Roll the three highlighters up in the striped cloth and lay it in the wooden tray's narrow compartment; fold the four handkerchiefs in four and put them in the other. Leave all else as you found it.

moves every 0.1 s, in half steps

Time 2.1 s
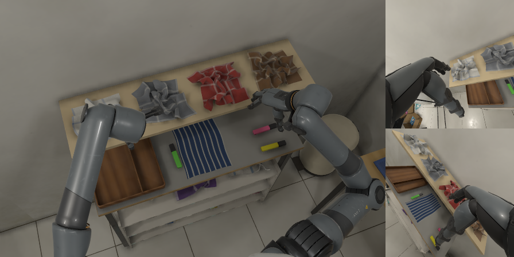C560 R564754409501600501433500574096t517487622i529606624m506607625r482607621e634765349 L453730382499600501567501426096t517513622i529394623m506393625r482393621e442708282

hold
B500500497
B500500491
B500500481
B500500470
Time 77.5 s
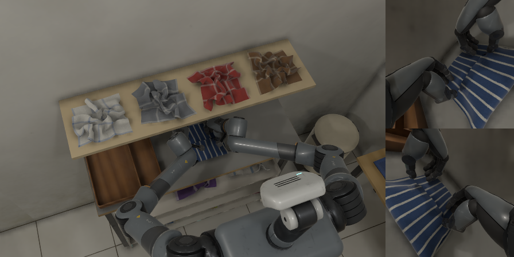C560 R531862451500600499437501577027t517525623i525569624m506569624r485569621e622791387 L499862439500600500498500400025t517474624i525433625m506432625r486432621e461789337

R493500519502500501500t500497500 L491500518t500502500i500498500m500499500r500498500
R493500519t500497500i500503500m500503500r500503500 L493498519t500504500i500496500m500497500r500496500
R493496519t500498500 L493496521t500502500i500499500r500498500
R493496519 L493494521502500501500t500502500i500498500m500497500r500498500e503490516
R493496519t500498500i500501500m500501500r500501500 L493494519t500502500r500499500
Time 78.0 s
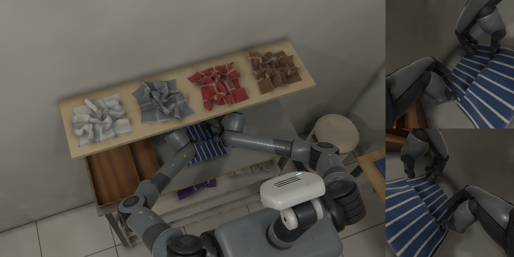C560 R530862456500600500437500578034t517522623i526572624m506572624r485572621e618790389 L497861445500600500498500400033t517478624i526429625m506428625r485428621e463787341

R491494518 L493494519i500498500r500498500
R493494521 L493494519r500499500
R493498519 L493496521
R493500519 L493500519
R493504519 L493504519
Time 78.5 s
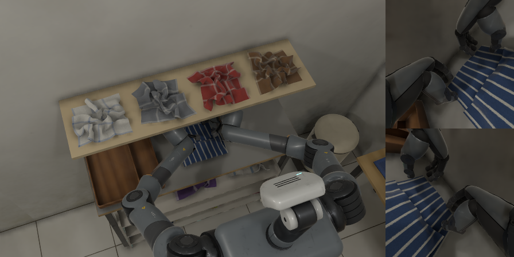C560 R528861462500600500437500577036t517521623i526573624m506573624r485573621e613788392 L496861450500600500498500400035t517479624i526427625m506427625r485427621e465786345

R494508517 L494506517
R495508513 L495508513
R497506509 L497506509
hold
R500500500
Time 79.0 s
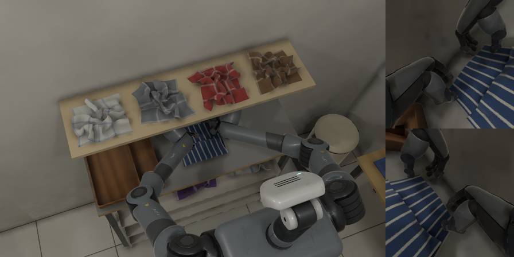C560 R527863464500600500437500577036t517521623i526573624m506573624r485573621e609788392 L495862453500600500498500400035t517479624i526427625m506427625r485427621e468785348

L500500500
hold
Rt500499500i500502500m500502500r500502500 L501500498t500502500i500499500m500498500r500499500
R499498496e505494504 L504498495500498500500
R501496492t500497500i500503500m500503500r500503500 L505496493t500502500i500498500m500498500r500498500
R501492485t500497500i500503500m500503500r500503500 L508494488t500503500i500497500m500497500r500497500
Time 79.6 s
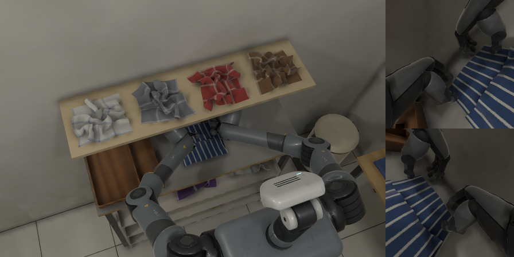C560 R527862463500600500437500577040t517519623i526575624m506575624r485575621e610787393 L495862452500600500499500400039t516481624i526426625m506425625r485426621e468785347

R502492482t500497500 L510494484m500498500
R503494480t500496500i500504500m500504500r500504500 L510496482t500505500i500496500m500496500r500496500
R505496480i500502500m500502500r500502500 L510496482t500502500i500498500m500498500r500498500
R506498483t500495500i500504500m500504500r500504500 L508498484t500505500i500495500m500495500r500495500
R507500486t500498500i500502500m500502500r500502500 L506502483t500502500i500498500m500498500r500498500
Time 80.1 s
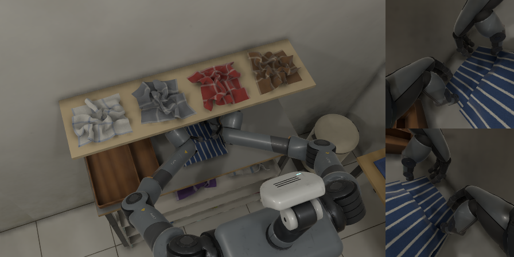C560 R528861458500600500437500578050t517514623i527580625m506580624r484580621e615788391 L498861447500600500499500400049t516486624i527420625m506420625r484420621e465787343

R505500485t500495500i500505500m500505500r500505500 L505502485t500506500i501495500m500495500r499494500
R507500486t500498500i500502500m500502500r500502500 L503500484t500502500i500499500m500499500r500498500
R508500484t500494500i501506500m500506500r499506500 L502500482t500506500i501494500m500494500r499494500
R509500482t500498500i500502500m500502500r500502500 L505500480498500499500t501502500i500498500m500498500r500498500
R509500482t500494500i501506500m500506500r499506500 L507500481t501506500i501494500m500494500r499494500
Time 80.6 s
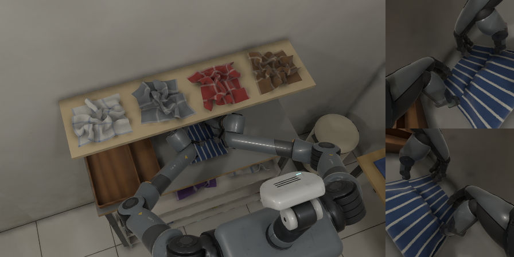C560 R530861454500600500437500577060t517509623i527585625m506585624r484585621e619790389 L499861443500600500499500400060t517491624i527415625m506415625r484415621e463788340

R508500484t500498500i500501500m500501500r500501500 L504500482t500502500i500498500m500498500r500498500
R510500484498500499500t500494500i501506500m500506500r499506500 L502502482t500506500i501494500m500494500r499494500e489498490
R508500484t500498500i500501500m500501500r500501500 L502502482t500503500i500498500m500498500r500498500
R508500484t500494500i501506500m500506500r499506500 L504500482t500506500i501494500m500494500r499494500
R508500484t500498500i500501500m500502500r500501500 L504500482t500503500i500497500m500497500r500498500
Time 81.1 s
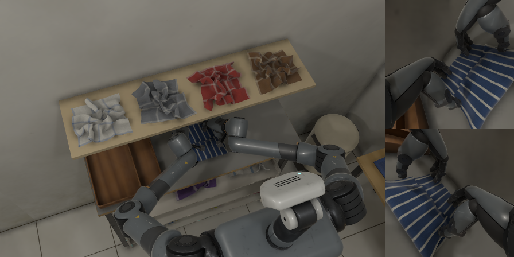C560 R532861449500600500437501577072t516503623i528591625m506591625r483591621e623790388 L500861438500600500499500400073t517498624i528409625m506409625r483408621e460788337

R510500484t500493500i501506500m500507500r499507500 L504500482498500499500t500506500i501494500m500494500r499494500
R507500486t500498500i500502500m500502500r500502500 L504502482t500503500i500497500m500497500r500497500
R507502486498500499500t500494500i501507500m500506500r499507500 L503502484t500506500i501494500m500494500r499494500
R505502485t500498500i500502500m500502500r500502500 L503502484t500503500i500497500m500497500r500497500
R507502486t501494500i501506500m500506500r499506500 L503502484t500505500i500495500m500494500r500495500
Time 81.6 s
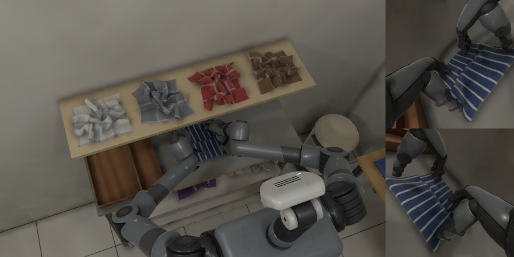C560 R534861445501600499437501577084t516496623i528597625m506597625r483597621e626791386 L501862433500600499499499400086t517505624i528402625m506402625r483402621e458789334

R507502486t501498500i500502500m500502500r500502500 L503502484497500501500
R509508482498500499500t500494499i500504500m500506500r499506500 L505508480t500505499i500496500m500495500r500495500
R509516480t500498500m500503500r500502500 L505516479497500501500
R506516483499500497500t500495499i500504499m500505500r500505500 L506516483t500503499i500497499m500497499r500496500
R504512489 L504512489498500499500i500498499
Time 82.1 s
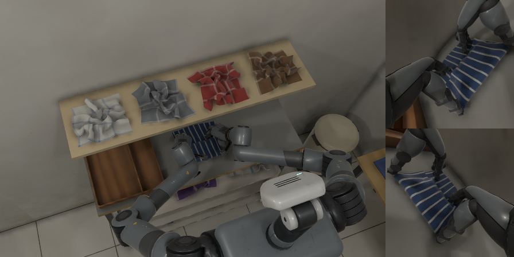C560 R536864441502600498437503577096t517490623i529603624m506604625r482604621e629792383 L502864428500600497499497400096t516510623i529398625m506396625r482396621e458791331

R502508494 L502508494m500498500
hold
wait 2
R501500498 L501500498
R502500494 L501502496
R503502491 L502502494
